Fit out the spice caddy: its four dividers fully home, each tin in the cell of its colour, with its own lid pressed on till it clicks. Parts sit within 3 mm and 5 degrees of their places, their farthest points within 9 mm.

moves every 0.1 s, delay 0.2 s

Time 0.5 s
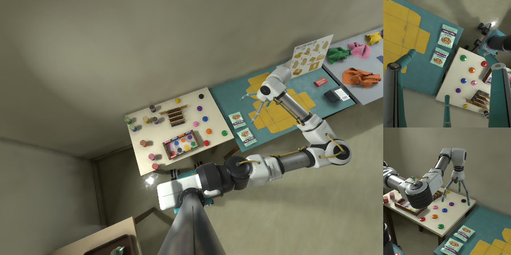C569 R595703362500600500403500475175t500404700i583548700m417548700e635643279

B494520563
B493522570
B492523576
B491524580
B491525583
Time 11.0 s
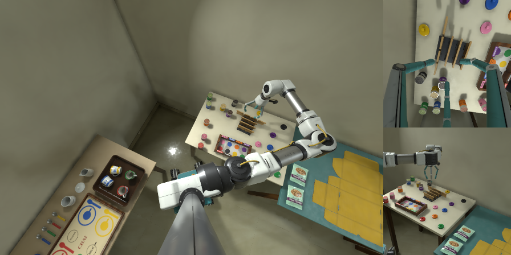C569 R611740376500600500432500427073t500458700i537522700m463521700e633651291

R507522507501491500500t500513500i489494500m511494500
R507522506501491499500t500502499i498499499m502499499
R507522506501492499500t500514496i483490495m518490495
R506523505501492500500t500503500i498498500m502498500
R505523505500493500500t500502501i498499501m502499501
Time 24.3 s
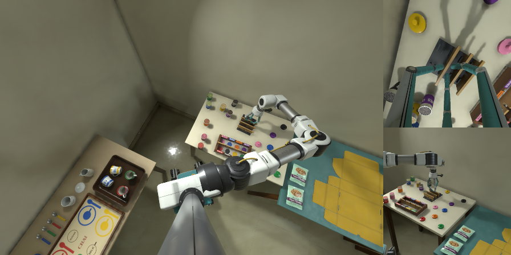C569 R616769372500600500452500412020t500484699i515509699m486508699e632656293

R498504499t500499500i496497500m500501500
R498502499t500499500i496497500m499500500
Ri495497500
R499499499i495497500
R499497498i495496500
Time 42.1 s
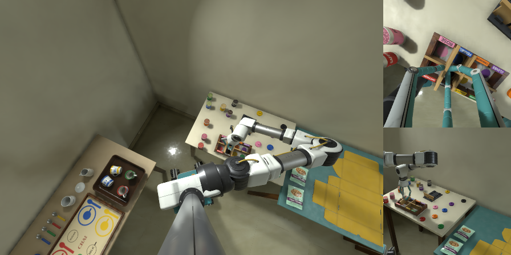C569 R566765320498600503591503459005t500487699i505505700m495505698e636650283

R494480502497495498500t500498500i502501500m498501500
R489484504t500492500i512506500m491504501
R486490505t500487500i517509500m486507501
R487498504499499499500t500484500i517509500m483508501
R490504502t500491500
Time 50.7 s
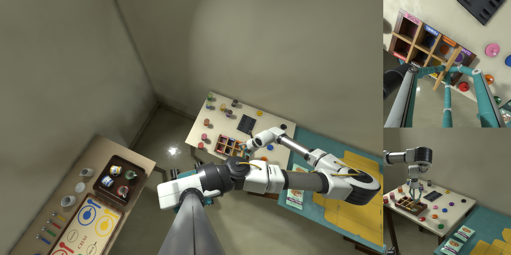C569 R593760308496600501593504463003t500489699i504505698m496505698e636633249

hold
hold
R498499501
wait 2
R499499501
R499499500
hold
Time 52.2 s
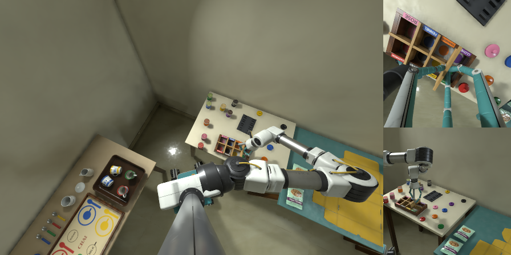C569 R593761309497600501593503463003t500489699i504505698m496505698e636634251

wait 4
R498499499
hold
hold
R499499499
hold
hold
R499500499
R498501499
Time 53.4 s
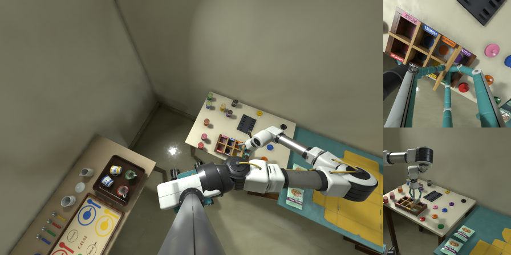C569 R593761309498600501593502463003t500489699i504505698m496505698e636634252

R498503499
R498505500
R499506500
R499506500
R499506500
R499507500t500512496i488489494
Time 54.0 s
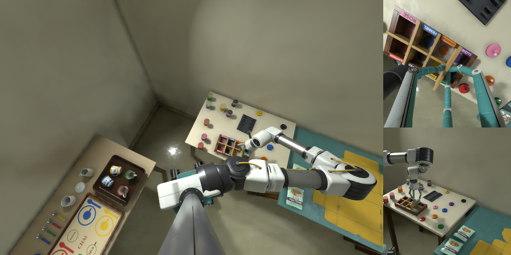C569 R593763309498600501593502463003t500489699i504505698m496505698e637634253

R500508500
R500508500
hold
R499503499500500500500t500513496i488491494
hold
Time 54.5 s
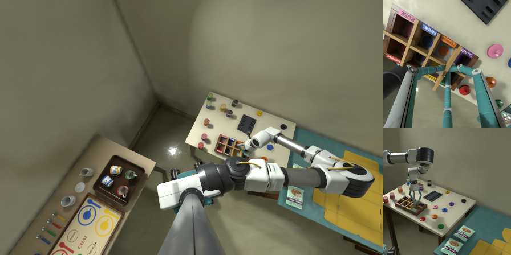C569 R593765309498600501593502463003t500489699i504505698m496505698e637635255

hold
R499500498t500510497i490493496m509493496
R499498498t500503499i497498499m503498499
R499494498t500499500i501500500m499500500
R498489498t500499500i501500500m499500500
R497482499500500499500t500499500i501501500m498501500
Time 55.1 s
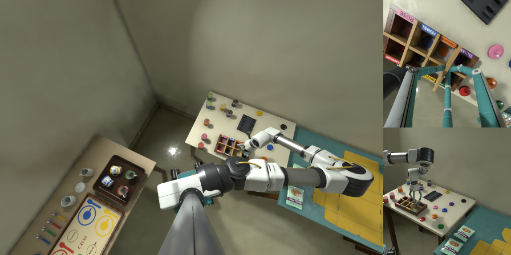C569 R593766309498600501593502463004t500489699i505505698m496505698e637635255

R494479501499500498500t500499500i502501500m498501500
R490482504t500495500i507503500m493503500
R486490506t500489500i512506500m487506500
R487498506t500484500i516508501m484508501
R490504503i513506501m487506501e502508509
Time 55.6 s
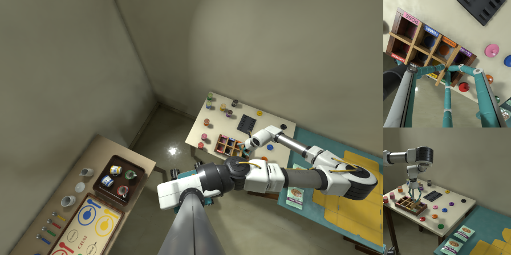C569 R592761309499600501593501463010t500486699i508507698m493507698e637634254

R494508501m492503501e502508506
R497511500i504501500
R499515500
R499519500m499501500
R500521500m498501500
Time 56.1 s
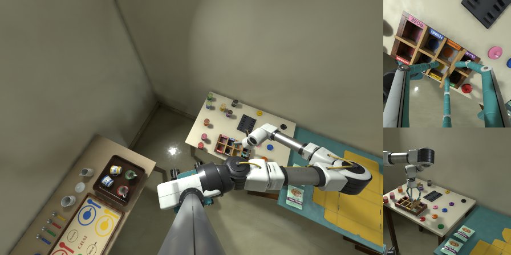C569 R589761311500600500593500463048t500469699i525515699m474515699e637637257

R500519499i503501501
R500513499m498501501
R500508499
Ri503501502
Ri504502502m498501502
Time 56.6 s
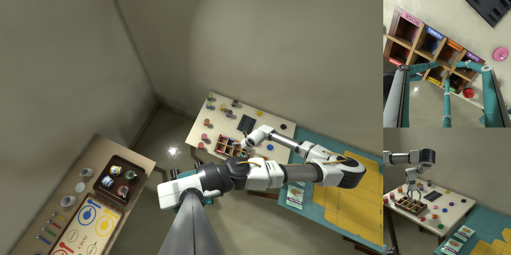C569 R589768311500600500593500463048t500469699i526515699m473515699e638639262

Rt500500501
hold
R500503499t500493501i510505502m491505502
R500499499t500491501i512506502m490505502
R500494499t500490500i512506501m489506501
R500488500t500496500i510505501m491505501
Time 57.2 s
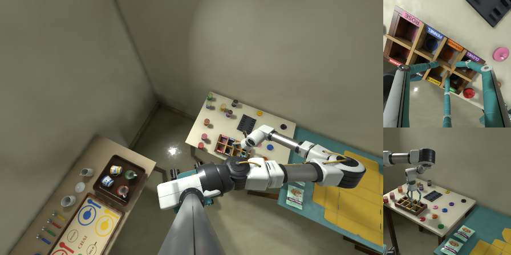C569 R589768311500600500593500463052t500466700i528516699m473516699e638639262

R498483508t500501500i502501500m498501500
R496481523t500503499i496498499m503498499
R492484540500499500500t500503500i494497499m505497499
R491489555500498500500t500501500
R490493563
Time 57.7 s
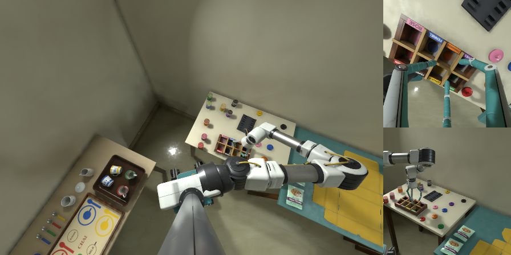C569 R588763315500600500593500463067t500462699i535520700m465520700e638638261

R490495566500498499500
R490496567501498499500
R489497567501498500500
R489497566501498500500
R489497566501498500500
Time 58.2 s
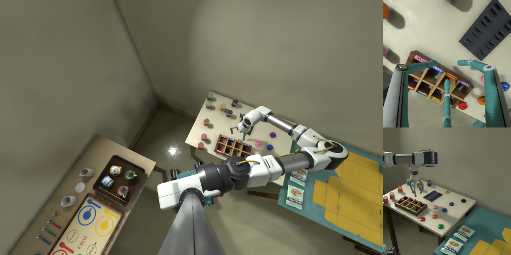C569 R585760338500600499594500466063t500462700i533519700m467519700e637647279

R490497566
R490498566501498500500
R490499565500498499500e477517548
R490500565501497499500
R490502558
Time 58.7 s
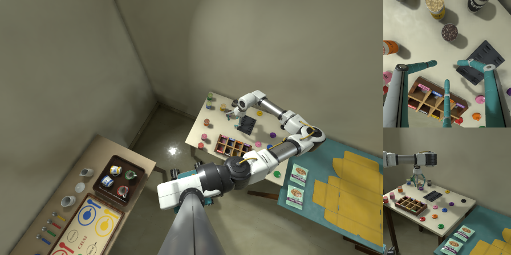C569 R581760366500600500595500468063t500462700i533519700m467519700e630657298

R492506546501498500500
R495508529
R498506515
R499502505
hold
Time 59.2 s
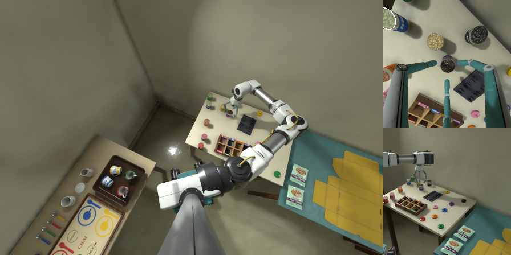C569 R577762390500600499596500471063t500462700i533519700m467519700e620663315

hold
hold
hold
R500498498
hold
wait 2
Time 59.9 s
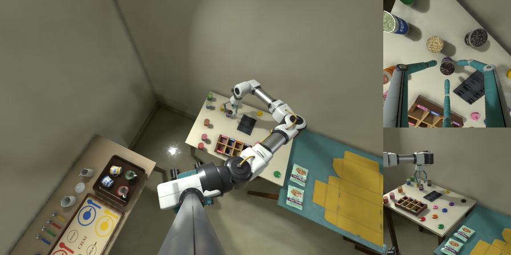C569 R577763391500600500596500472063t500462700i533519700m467519700e620663316

R500505497t500503500i497499500m503499500
R501511495t500505500i495498500m505497500
R501516495t500505500i496497500
R500515497t500506500i496497500m505497500
R499512498t500506500i495497500m505497500
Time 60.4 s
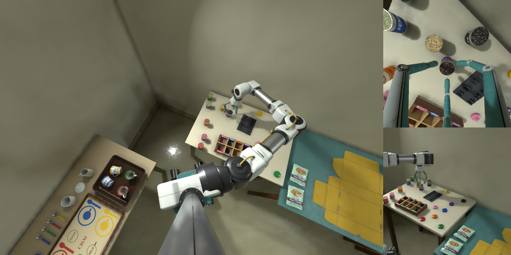C569 R578765390500600500596500472055t500466700i529517700m471517700e620664316

R499508498t500506500i495498500m505497500
R499505499t500506500i495498500m505497500
Rt500501500i499499500m501499500
Rt500506498i493495498m508496498
R500497497t500511496i486492495m515492495
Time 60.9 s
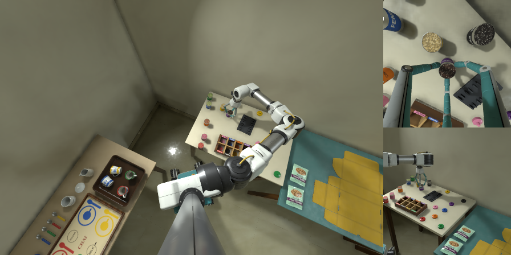C569 R578770390500600500596500472042t500474700i524514700m476514700e619665316

R502489489t500515496i482490494m519489494
R505480479
R510474462t500513497
R515474447
R519477437
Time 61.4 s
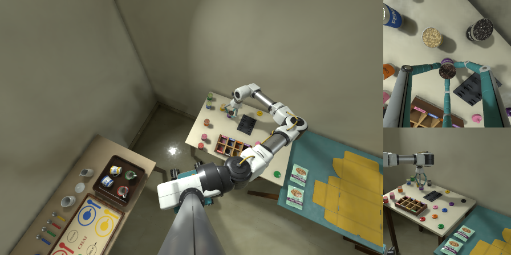C569 R579766385500600500596500472039t500475699i523514699m477514700e621664314

R520480433
R520482432
R519483432
R519484431
R519484431e512472437
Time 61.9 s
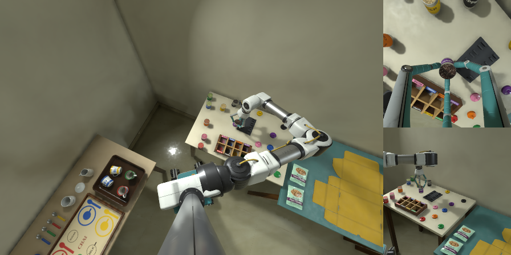C569 R586759363500600501596500472039t500475699i523513699m477514700e633654293

R520484432e508474434
R520485432e503475432
R520488432e499473430
R519493433i482491495m519488494
R515501444
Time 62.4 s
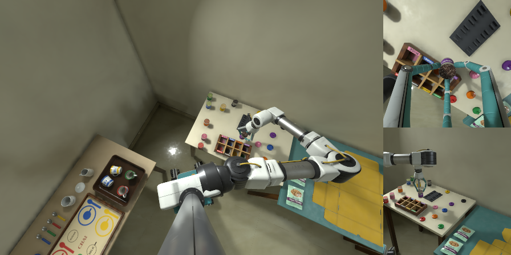C569 R596752332500600501596500472039t500475699i523513699m477514700e638642266

R511509458
R506510477
Rt500512497m518489494
hold
hold
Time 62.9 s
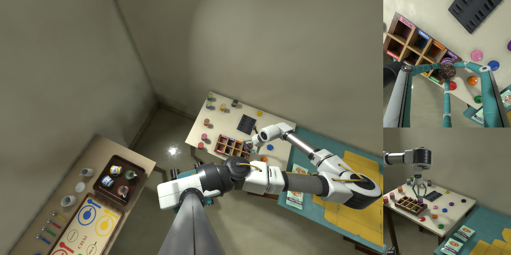C569 R602754314500600500596500472039t500475699i523514699m477514700e636633246

R498499500
Rm519489494
hold
hold
R498499501
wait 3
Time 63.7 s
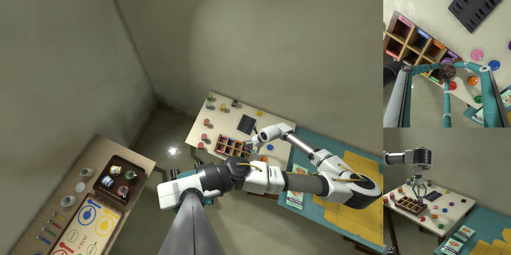C569 R602754314500600500596500472039t500475699i523514699m477513700e636633246

R499499500
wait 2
R498505500500501499500
R498512500m520490494
R498522500
R499528500e504512516
R499528499
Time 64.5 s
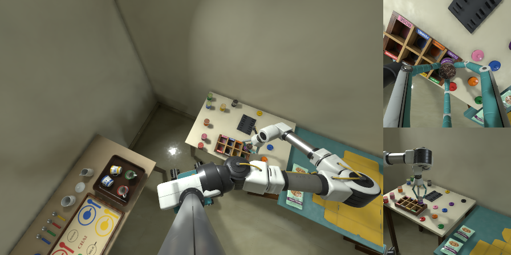C569 R602756314500600500596500471039t500475699i523514699m477514700e636634248

R499523499
R499516499
R499510500
hold
hold
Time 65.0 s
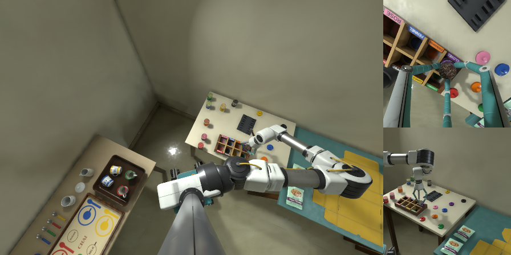C569 R602767314501600500596499471039t500475699i523514699m477514700e637638254

hold
R499502499t500506499i491495498m510494498
Rt500501500i500500501m500500501
Rt500499500i501500500m499500500
R499500499t500498500i501501500m499501500
R500497499t500497500i501501499m499501499
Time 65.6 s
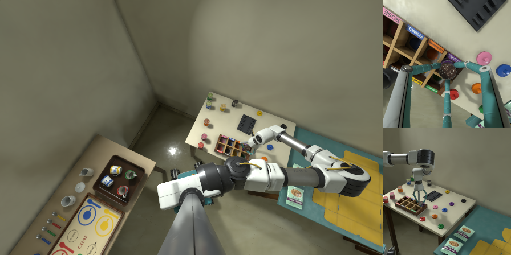C569 R602768314500600500596500471041t500475699i524514700m476515700e638638255

R500494499t500496500i502501499m498501499
R499487500t500490501i507504500m493503500
R497480501m493503500
R486477508t500494500
R474477518t500498500
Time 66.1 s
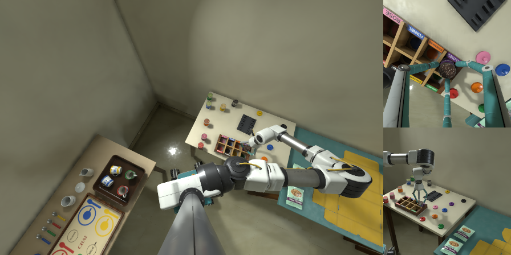C569 R602766314501600500596500471056t500466699i530518699m471518700e637637254

R461483529
R452489537
R447495541
R445498542
R445499541
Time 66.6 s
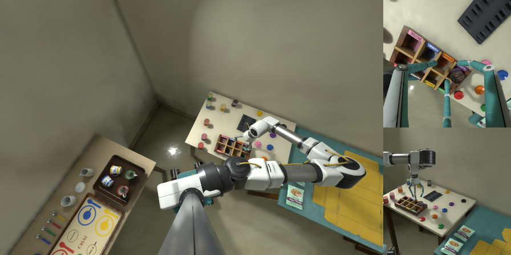C569 R589759324500600500596500471062t500463700i532519700m468519699e638640262

R445499541
R445499541
R445500541
R445500540e473523562
R445500540
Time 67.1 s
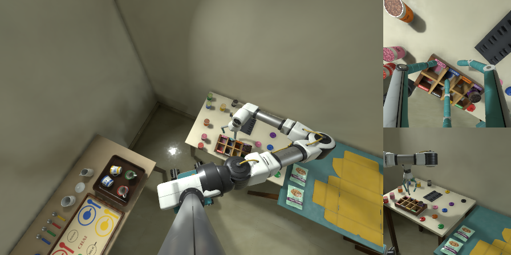C569 R567759341501600500596499471062t500463700i532519700m468519699e634653290

R446499540
R445500540
R446501540
R447503538
R456507532
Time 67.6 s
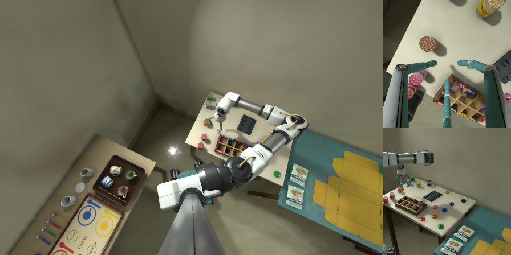C569 R544759358501600500596499471062t500463700i532519700m468519699e620662316

R466510524
R481508513
hold
R498500500
hold
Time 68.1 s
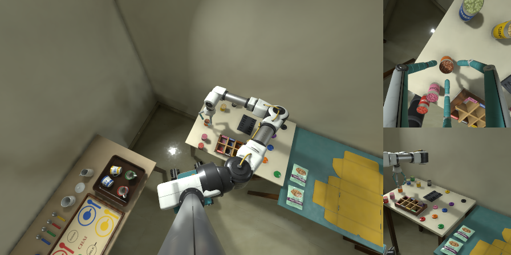C569 R529762369501600499596499471062t500463700i532519700m468519699e606668330

hold
hold
hold
R500499498
R500499497
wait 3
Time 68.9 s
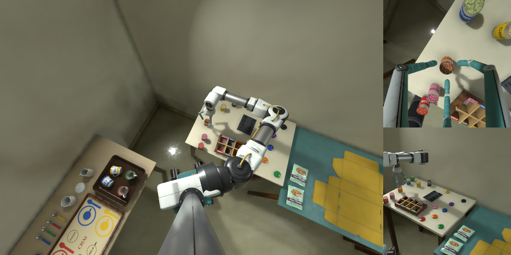C569 R529763369501600500596499471062t500463700i532519700m468519699e606668331

R499505499500499500500t500503500i498498500m502498500
R499511498t500505500i496497500m504497500
R500516498t500505500i496497500
R500516498t500505500i495497500m505498500
R499512499t500505500i495497500m505498500
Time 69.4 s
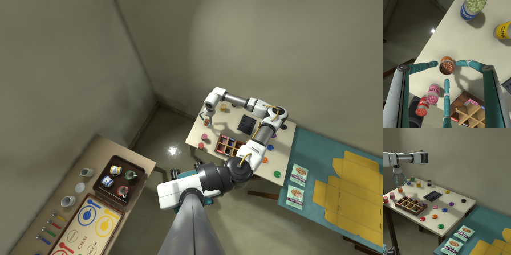C569 R529765369500600500596500472055t500467700i529517700m470517700e606669331

R499508499t500505500i495497500m505498500
R499504499t500505500i495497500m504497500
Rt500501500i499500500m504497500
Rt500504499i495497499m505497499
R500497498t500510497i488493496m511494496
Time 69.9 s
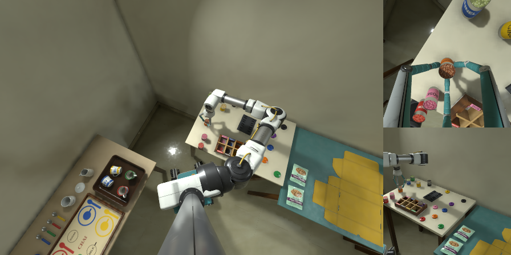C569 R529770369500600500596500472042t500473700i524513700m476514700e605671331

R504487494t500515496i481489494m517490494
R511476489t500514496m517490494
R524469477i482489494
R537470467
R547475458
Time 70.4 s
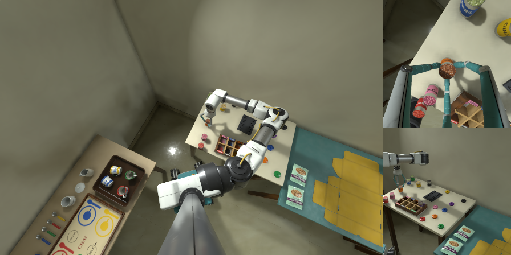C569 R532765367500600500596500472039t500474699i523513700m477513699e607670329

R551479455
R552483453
R552485453499499500500
R552486453
R551486453
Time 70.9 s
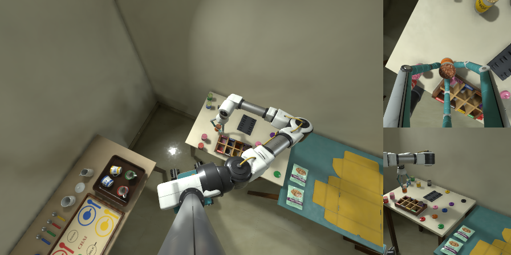C569 R551756350500600500596500472039t500475699i523513699m477513699e624661311

R552487453m517491495
R552488453e520470421
R552491453e514469419
R550495455e508471421
R541504462e502477440
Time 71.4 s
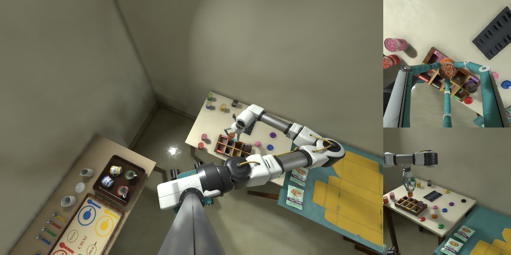C569 R574751332500600500596500472039t500475699i523513700m477514699e636649281

R530511472e499485461
R516511484
hold
hold
hold
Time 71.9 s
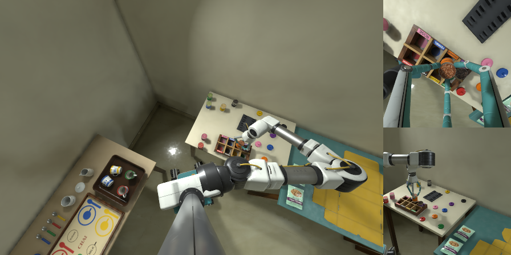C569 R588754319500600500596500472039t500475699i523513700m477514699e638640258

hold
hold
hold
R499499500
R498499501
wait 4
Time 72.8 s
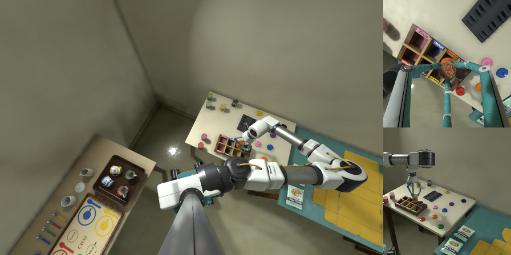C569 R588754319500600500596500472039t500475699i523513700m477514699e638640258

R499505499
R498512498
R498522498
R499527499
R499527499t500512497i481489493m518491494
R499523499501500500500
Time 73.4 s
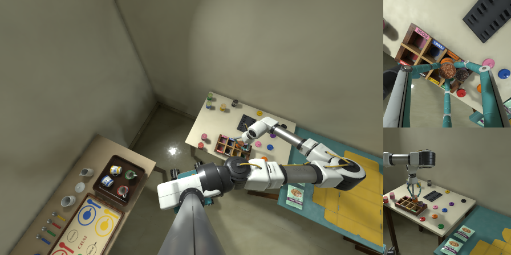C569 R588758319500600500596500472039t500475699i523513700m477514699e638641261

R499516499
R499510499
hold
R499501500
hold
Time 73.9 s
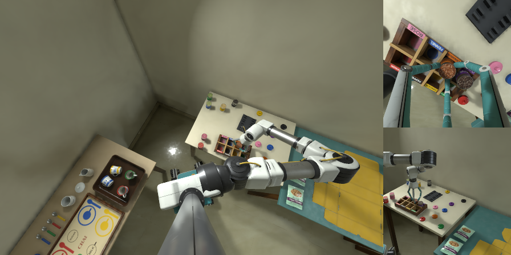C569 R588767319500600500596500472039t500475699i523513699m478514699e638643266

hold
R499501499t500506499i491494498m509496498
R499502499t500500501i500500501m500500501
R499501499t500499500i501500500m499500500
R499500499t500499500i501501500m499501500
R499497499t500497499i501501499m499501499
R499494499t500497500i502501500m498501500
R499487500t500491500i507504500m493504500
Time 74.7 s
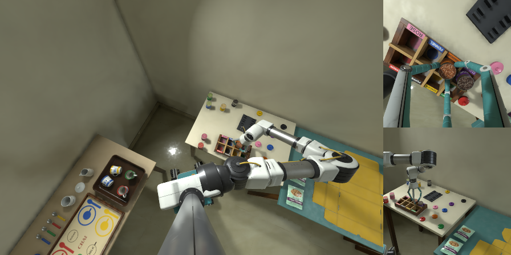C569 R588768319500600500596500472044t500473699i525514700m476515699e638643266

R498480502e500498488
R491476513m495502500
R483477526
R474483542
R469490553
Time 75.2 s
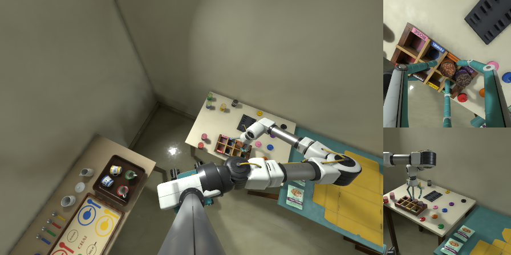C569 R587762320500600500596500472060t500464699i532518699m469519699e638643264

R465495559
R464497560
R464498560
R464499559
R464500559e475518558
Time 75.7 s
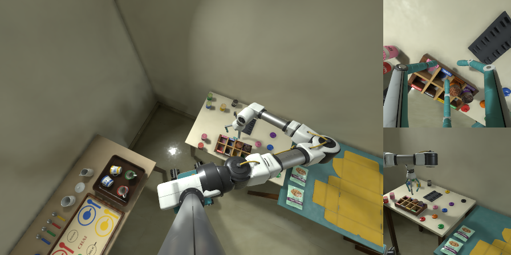C569 R574758343500600500596500472061t500463699i532518699m468518699e635651285

R464499559
R464499559
R465499559
R465499559
R465499559
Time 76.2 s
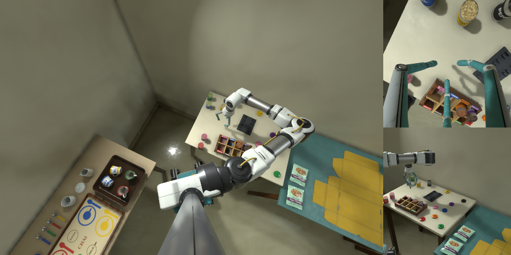C569 R561759366500600500596500472061t500463699i532518699m468518699e624660310

R464499559e458509545
R464500559
R465502558
R466503557
R471507547
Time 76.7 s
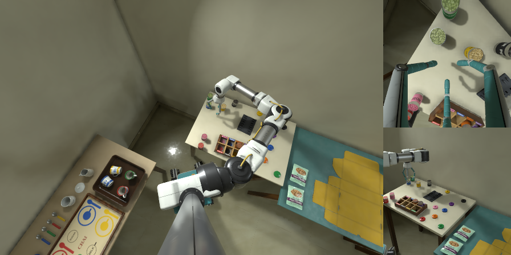C569 R545759394500600499596500472061t500463699i532518699m468518699e607664330

R478509535
R487508519
R494504508
hold
hold
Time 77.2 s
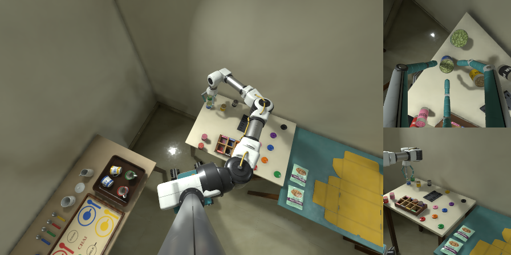C569 R536762410500600499596500472061t500463699i532518699m468518699e590668342

hold
hold
hold
R500498498
R501498497
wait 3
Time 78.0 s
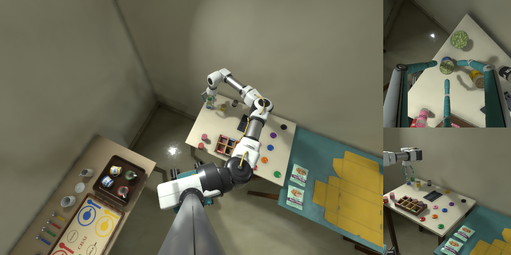C569 R535762411500600500596500472061t500463699i532518699m468518699e589668342

hold
R498505499t500504500i496498500m504498500
R498511499499500500500
R498516498t500504500i496497500m504498500
R498516499t500504500i496497500m504498500
R499512499t500504500i496497500m504498500
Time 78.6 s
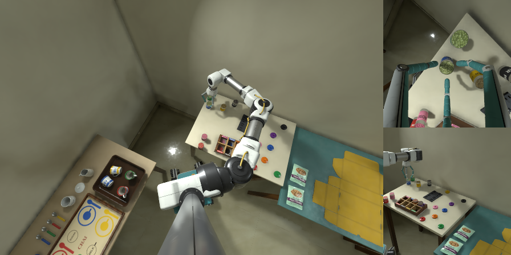C569 R535764411500600500596500472054t500467699i529517699m471517699e589669342

R499508499t500504500i496498500m504498500
R499504498t500504500i496498500m504498500
R499502498t500504500i496498500m504497500
Rt500501500i496498499m503498499
R500497497t500506498i490494497m509494497
